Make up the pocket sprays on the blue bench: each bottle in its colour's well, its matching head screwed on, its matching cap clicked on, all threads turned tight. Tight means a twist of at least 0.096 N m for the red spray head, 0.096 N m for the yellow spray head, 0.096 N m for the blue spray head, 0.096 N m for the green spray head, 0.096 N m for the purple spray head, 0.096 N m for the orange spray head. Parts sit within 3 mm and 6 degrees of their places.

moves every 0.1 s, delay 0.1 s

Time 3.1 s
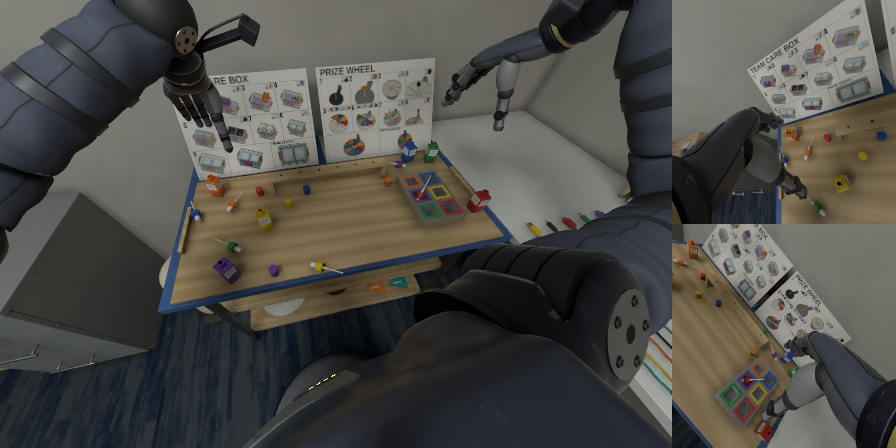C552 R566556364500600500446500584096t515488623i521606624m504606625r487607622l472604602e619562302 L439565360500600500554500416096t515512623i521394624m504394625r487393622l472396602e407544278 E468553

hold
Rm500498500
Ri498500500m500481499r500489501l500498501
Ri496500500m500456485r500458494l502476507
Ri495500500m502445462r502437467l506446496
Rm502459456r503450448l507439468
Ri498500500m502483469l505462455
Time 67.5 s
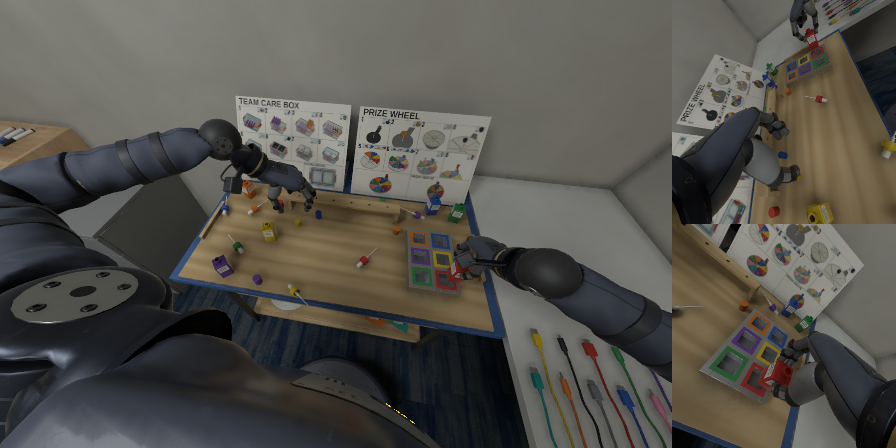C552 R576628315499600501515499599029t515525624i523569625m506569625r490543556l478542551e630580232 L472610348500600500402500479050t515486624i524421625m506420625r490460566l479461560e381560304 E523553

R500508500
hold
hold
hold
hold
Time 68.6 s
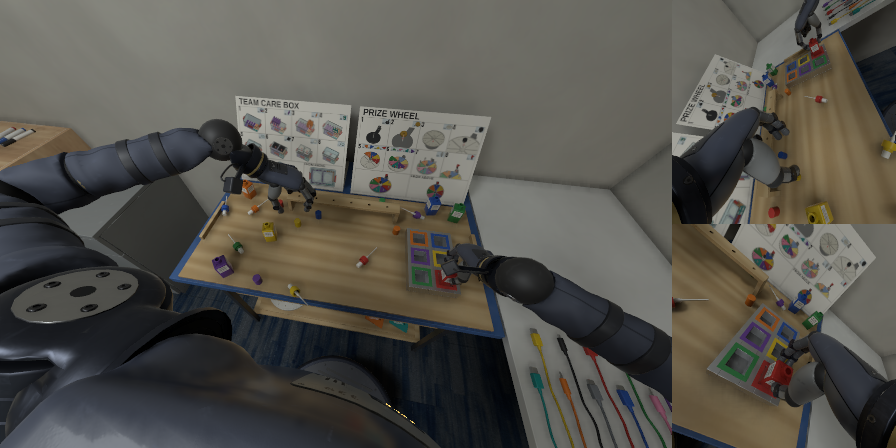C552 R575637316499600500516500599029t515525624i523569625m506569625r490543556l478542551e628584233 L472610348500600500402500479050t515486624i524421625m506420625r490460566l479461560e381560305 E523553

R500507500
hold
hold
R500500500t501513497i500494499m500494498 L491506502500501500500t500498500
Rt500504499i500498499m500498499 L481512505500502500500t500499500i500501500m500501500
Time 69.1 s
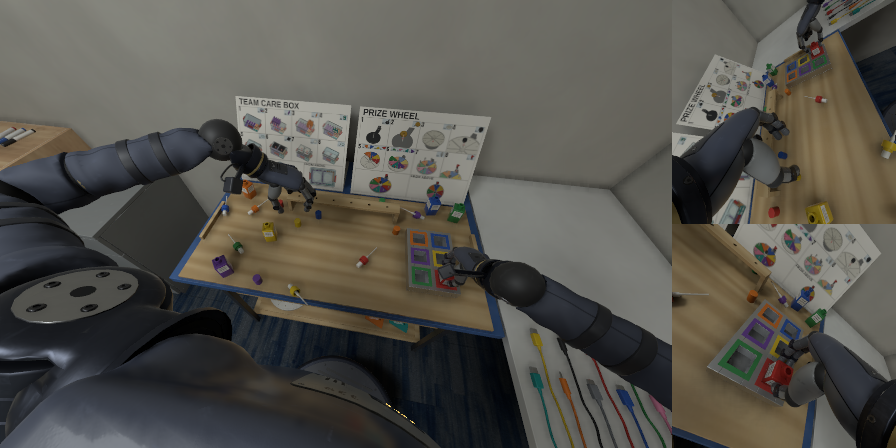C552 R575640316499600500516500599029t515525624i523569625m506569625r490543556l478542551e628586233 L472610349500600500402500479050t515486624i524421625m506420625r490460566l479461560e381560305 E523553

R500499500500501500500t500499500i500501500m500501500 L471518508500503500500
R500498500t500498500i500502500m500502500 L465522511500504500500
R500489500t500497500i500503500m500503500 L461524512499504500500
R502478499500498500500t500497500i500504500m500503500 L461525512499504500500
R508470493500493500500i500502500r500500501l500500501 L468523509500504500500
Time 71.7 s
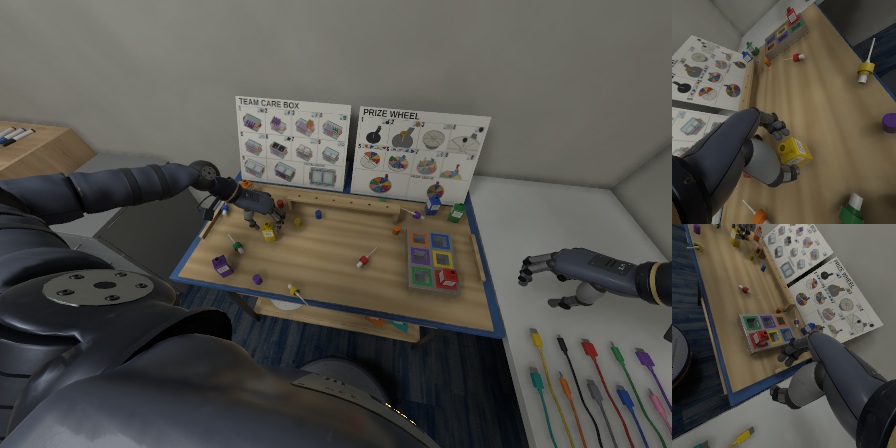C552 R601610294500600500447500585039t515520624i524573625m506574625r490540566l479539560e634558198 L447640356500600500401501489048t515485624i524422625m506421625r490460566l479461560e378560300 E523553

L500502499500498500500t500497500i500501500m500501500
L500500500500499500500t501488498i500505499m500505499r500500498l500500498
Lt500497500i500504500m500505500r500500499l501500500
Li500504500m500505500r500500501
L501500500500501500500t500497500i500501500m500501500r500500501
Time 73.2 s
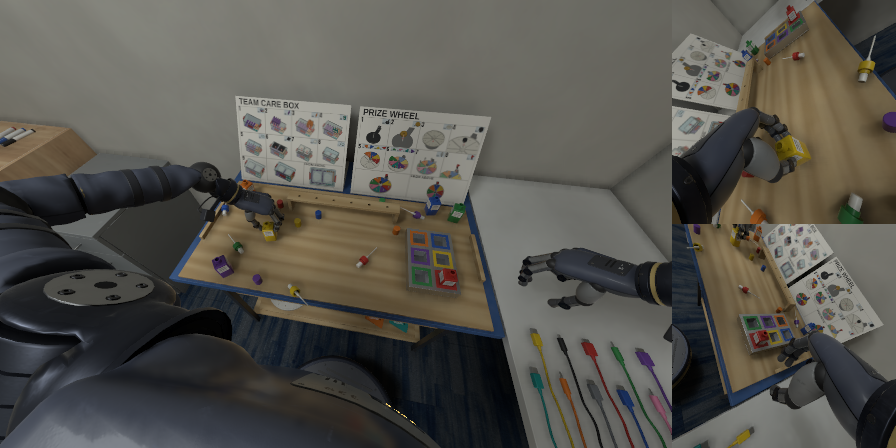C552 R601610294500600500447500585039t515520624i524573625m506574625r490540566l479539560e634558198 L447639356500600500401500489028t515473624i524430625m506430625r490460559l479460554e378560300 E523553

L526479495500502499500t502480494i499511497
L541487493500503499500t502481494r500499499l500499499
L551494491500503500500i499510498m499510497
L556497490500503500500t502480494r499499499l500499499
L557497489500503499500t502479494i499511498m499511497r499499499e523522526
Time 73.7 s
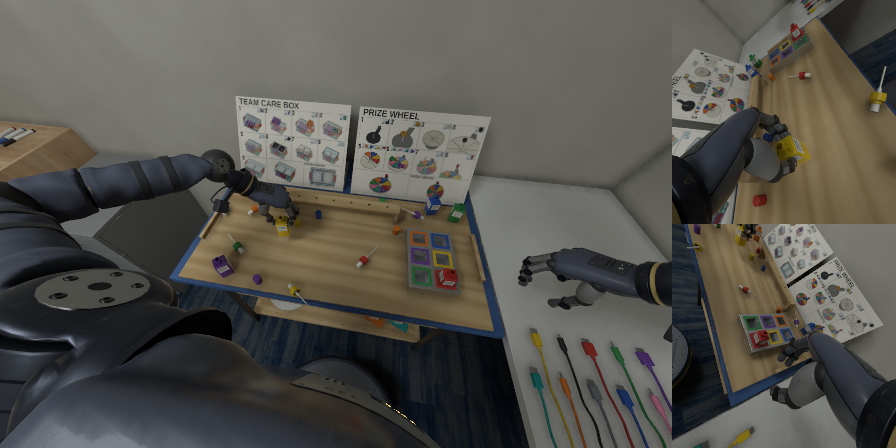C552 R601610294500600500447500585039t515520624i524573625m506574625r490540566l479539560e634558198 L463631353501600500400501492029t516474624i524430625m506430625r490458557l478459551e380563304 E523553

L557497489500503499500
L556497489501503499500
L556498489500503500500
L556497490500504500500t502480494i498510497m500510496r500499500
L556497490500504499500t502481495m500509497
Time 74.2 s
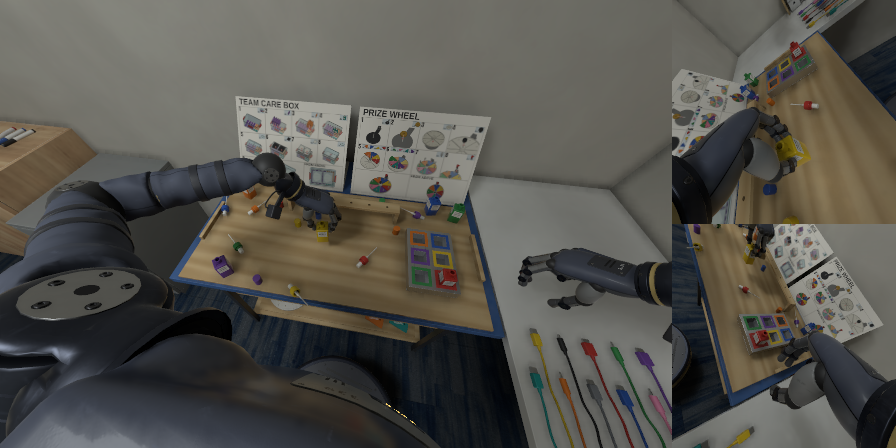C552 R601610294500600500447500585039t515520624i524573625m506574625r490540566l479539560e634558198 L493629347502600500400502498029t516474624i524430626m506430625r490458556l478458551e396576318 E523553

L556497489501503499500t502482495i499509498e544515524
L556498489501503499500t502481495
L556497489500503499500t502480494i499510498
L556497489500503499500
L556497490501503499500
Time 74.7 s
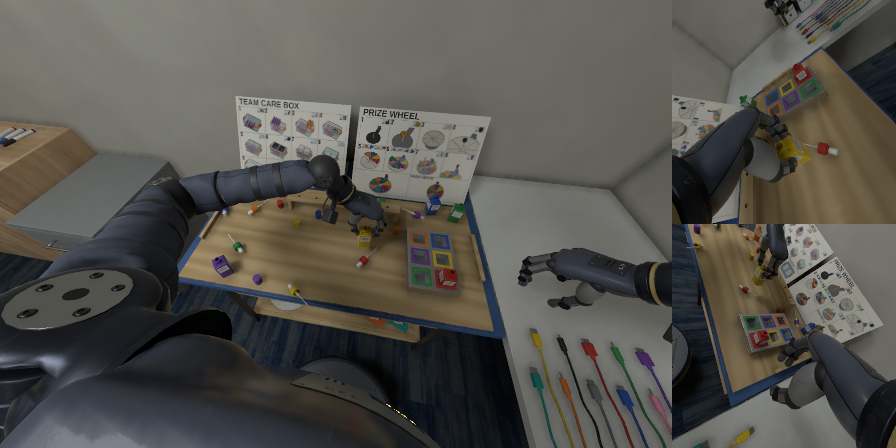C552 R601610294500600500447500585039t515520624i524573625m506574625r490540566l479539560e634558198 L523628342502600500400502504029t516474624i524430625m506430625r490457556l478458551e420585330 E523553

L556497489501504499500
L555497489500504500500t501481495
L556497489500503500500e554499505
L556497490501503499500e554497501
L554497490501503499500e552497497
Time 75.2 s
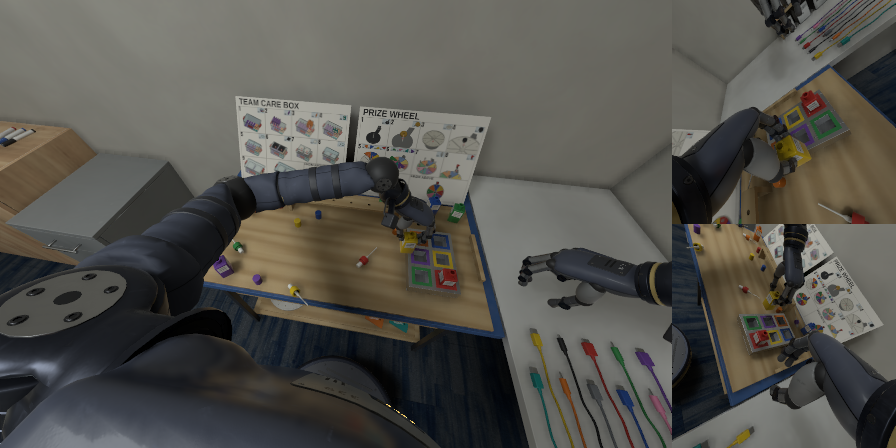C552 R601610294500600500447500585039t515520624i524573625m506574625r490540566l479539560e634558198 L553627336502600500401502510029t516474624i523430625m506430625r490457556l478458551e449587335 E523553

L551498490500503499500e549496494
L540503492500502499500
L527507495t501482495i499509498m500508497
L512510498501501499500
L503510500
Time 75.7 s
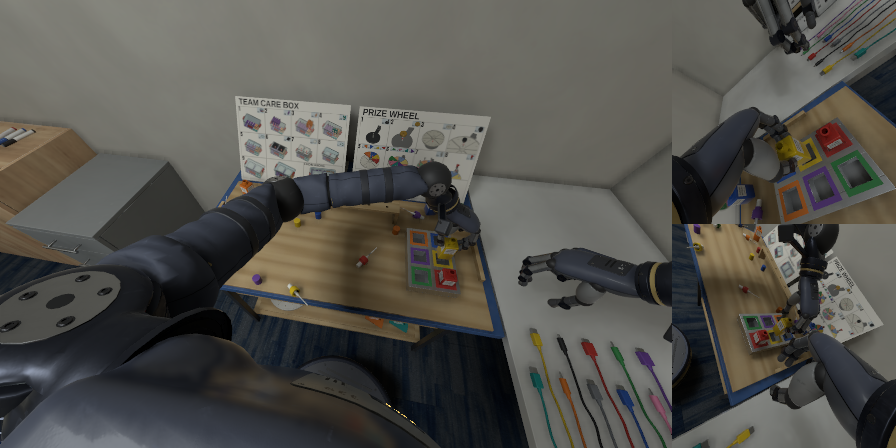C552 R601610294500600500447500585039t515520624i524573625m506574625r490540566l479539560e634558198 L576627332503600500401503515029t516474624i523430625m506430625r490457556l478458551e472586332 E523553

L499507500500500499500
hold
L500501500
hold
hold
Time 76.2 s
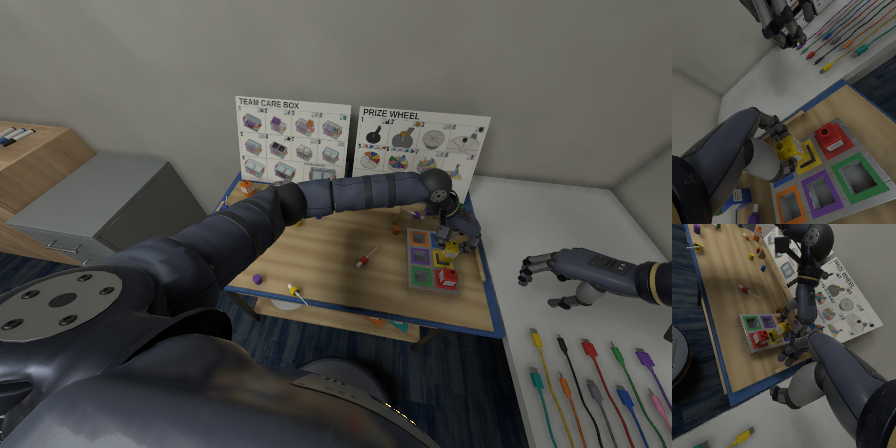C552 R601610294500600500447500585039t515520624i524573625m506574625r490540566l479539560e634558198 L577631332504600500401504515029t516474624i524430625m506430625r490457556l478458551e473588331 E523553

hold
hold
hold
L499499500
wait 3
L500506500499500501500
L500512500499501502500
L500516500499501502500
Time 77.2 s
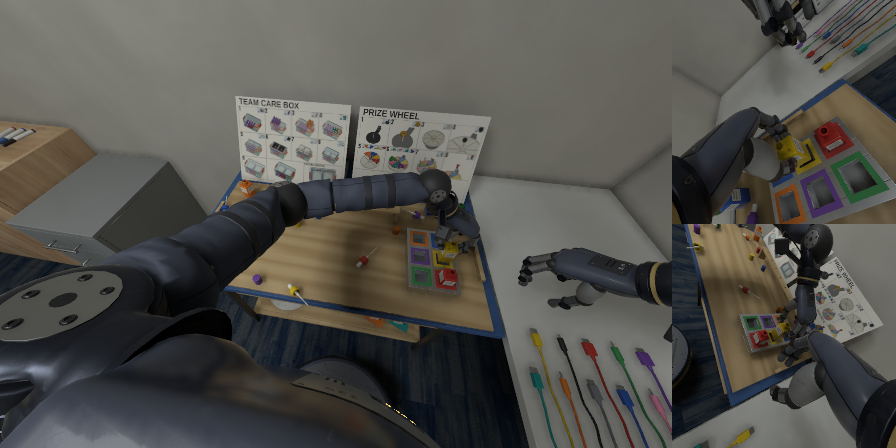C552 R601610294500600500447500585039t515520624i524573625m506574625r490540566l479539560e634558198 L577632332503600499401503515029t516474624i524430625m506430625r490457556l478458551e473588331 E523553

L500517500
L500516500
L500512500
L500506500
L500502500
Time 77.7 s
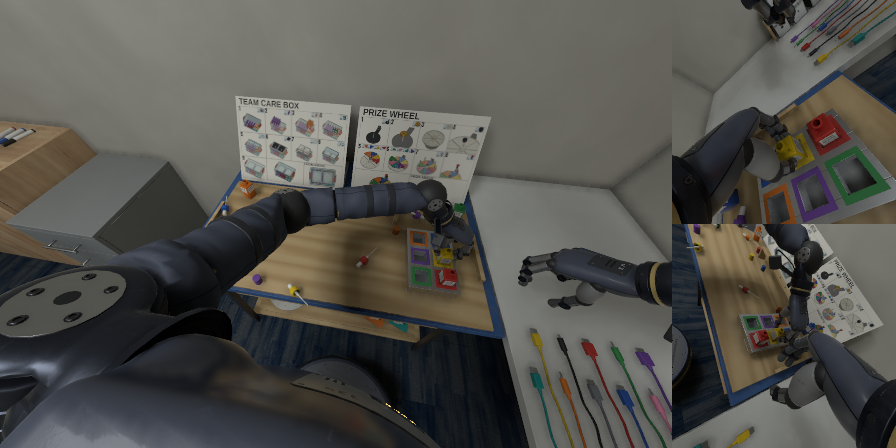C552 R601610294500600500447500585039t515520624i524573625m506574625r490540566l479539560e634558198 L577640332502600499401502516029t516474624i524430625m506430625r490457556l478458551e474591329 E523553

hold
hold
R500502512500504501500t500495500i500505500m500505500 Lt500490498i500505499m500504499
R500504525500508501500 L499500500t501500500i500501500m500501500
R500507538500512500500e505511532 L499500501500501500500t500501500i500498500m500499500
R500509546500516499500 L499498501t500502500i500497500m500497500
